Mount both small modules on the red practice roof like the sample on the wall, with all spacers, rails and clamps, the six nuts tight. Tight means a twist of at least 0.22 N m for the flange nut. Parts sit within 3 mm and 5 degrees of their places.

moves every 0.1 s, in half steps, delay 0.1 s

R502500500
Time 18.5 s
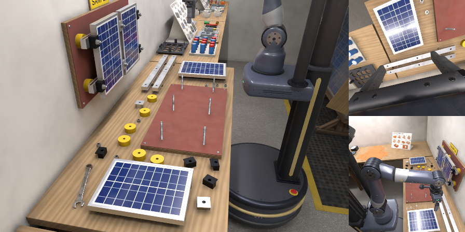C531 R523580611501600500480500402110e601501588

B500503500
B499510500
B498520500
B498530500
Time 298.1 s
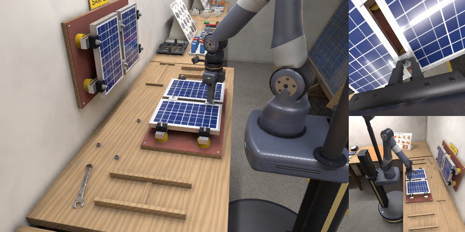C531 R539632495500600500528500596020e575503467

R500498500500388500500
R500500500500384500500
R500500500500386500500
R500500500500386500500
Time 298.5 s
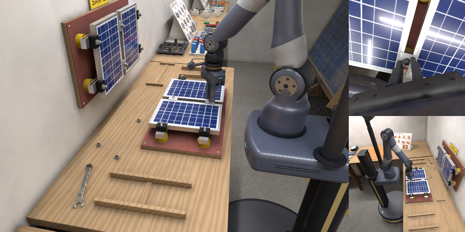C531 R539632495500600500446500584020e575503467

R500500500500386500500
R500500500500386500500
R500500500500384500500
R502500499500386500500
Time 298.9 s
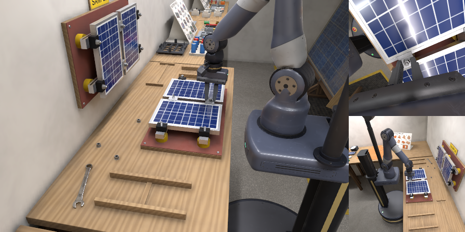C531 R538632495500600500401500513020e575503467

R502498501500386500500
R501498502500386500500
R500500500502386499500
R500500500502384499500
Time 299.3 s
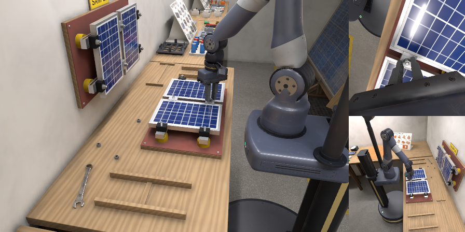C531 R538632495500600500426500433020e575503467

R500500500500384500500
R500500500500384500500
R502500499500386500500
R502498499500384500500
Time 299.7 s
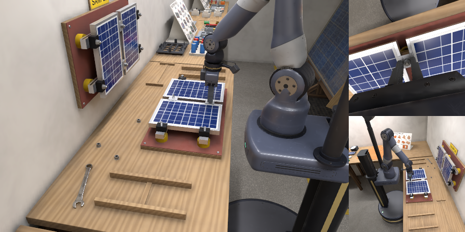C531 R538632495500600500503500400020e575503467

R500500500500384500500
R500500500502386499500
R500500500502386499500
R500498500500384500500
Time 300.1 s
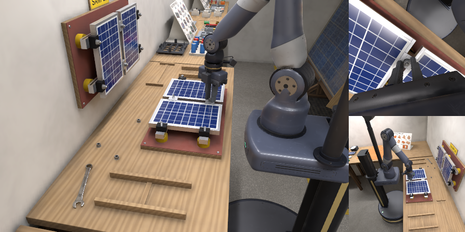C531 R538632495500600500579500439020e575503467

R501500502500386500500
R502500501500394500500
R502500499500434500500
hold
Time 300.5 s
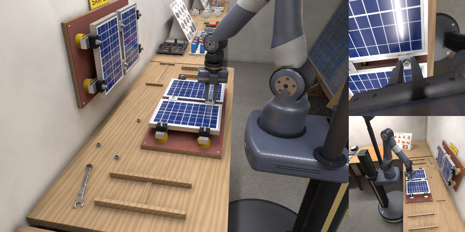C531 R539632495500600500600500505020e575503467

hold
R500500500500500500500
hold
R500498500500500500480
R500498500500502500500
R501500502500512500500
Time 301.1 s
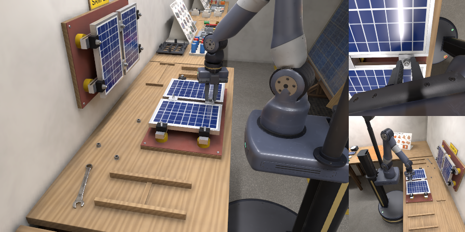C531 R538632495500600500600500507013e575503467

R502500501500552500500
R502500501500594500500
R502500501500610500500
R502500501500614500500
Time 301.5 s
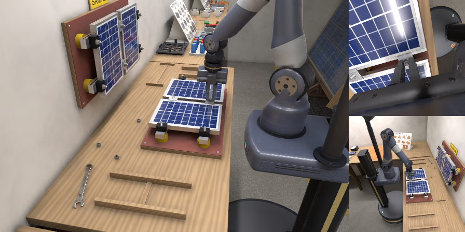C531 R538632495500600500591500460012e575503467

R502500501500616500500
R502500501500616500500
R502500501500618500500
R501500502500616500500
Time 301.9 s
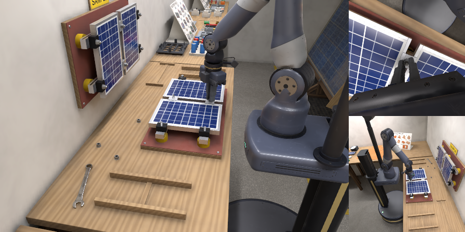C531 R538632495500600500528500404012e575503467

R501500502500614500500
R501500502500616500500
R501500502500618500500
R502500501500616500500
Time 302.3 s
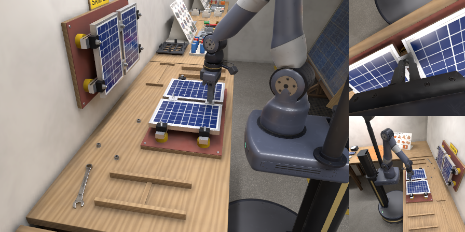C531 R538632495501600500445500416012e575503467

R502500501501616502500
R502500501501618502500
R502500501500616500500
R502500501500614500500
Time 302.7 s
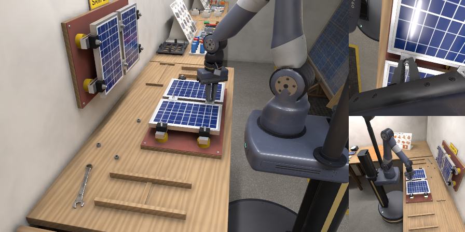C531 R538632495500600500401500489012e575503467

R502500501500614500500
R502500501500618500500
R502500501501618502500
R502500501501616502500
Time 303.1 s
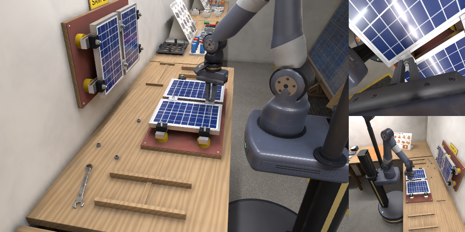C531 R538632495501600500427500568012e575503467

R502500501500618500500
R502500501500618500500
R502500501500616500500
R502500501500608500500
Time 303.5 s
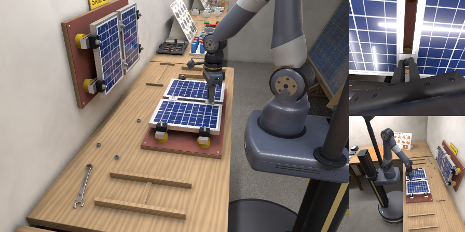C531 R538632495500600500505500600012e575503467

R502500501500568500500
hold
R502500501500504500500
hold
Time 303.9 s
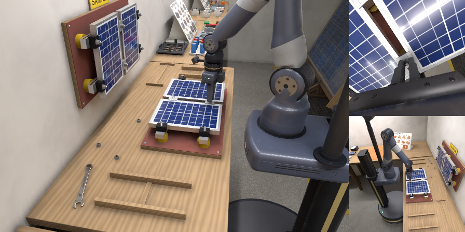C531 R538632495500600500544500590012e575503467

R502500501500500500510
R502500501500498500508
R502500501500490500500
R500500500500452500500
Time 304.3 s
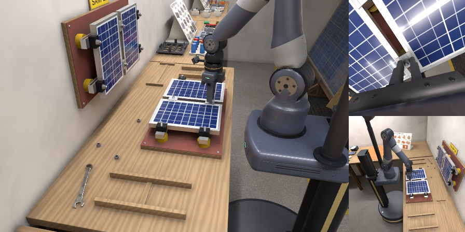C531 R539632495501600500543500590020e575503467

R500500500500410500500
R500500500500394500500
R500500500500392500500
R502500499500390500500
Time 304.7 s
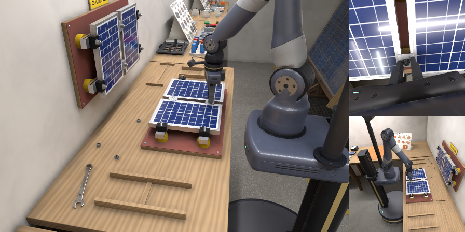C531 R538632495500600500479500598020e575503467

R502500499500390500500
R500498500500392500500
R500498500500390500500
R501500502500390500500
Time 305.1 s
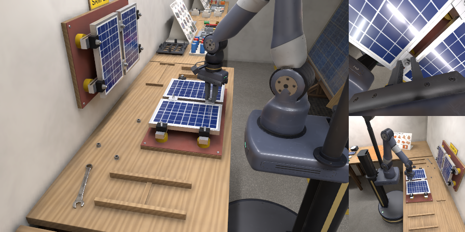C531 R538632495500600500414500551020e575503467

R501500502500388500500
R500500500500388500500
R500500500500390500500
R502500499500390500500
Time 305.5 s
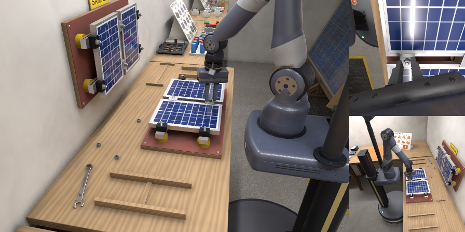C531 R538632495500600500405500470020e575503467

R502500499500390500500
R500498500502388499500
R500498500502392499500
R500500500500390500500
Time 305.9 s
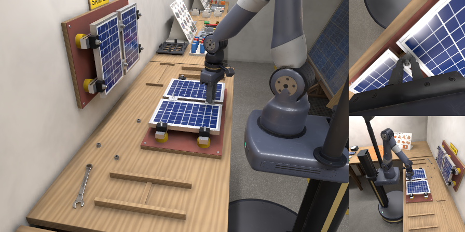C531 R538632495500600500458500409020e575503467

R500500500499390498500
R501500502500390500500
R502500499500396500500
R502500499500436500500
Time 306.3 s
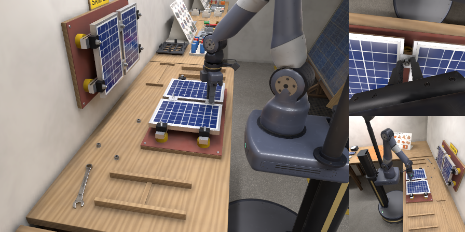C531 R538632495500600500538500408020e575503467

hold
R501500502500496500500
hold
hold
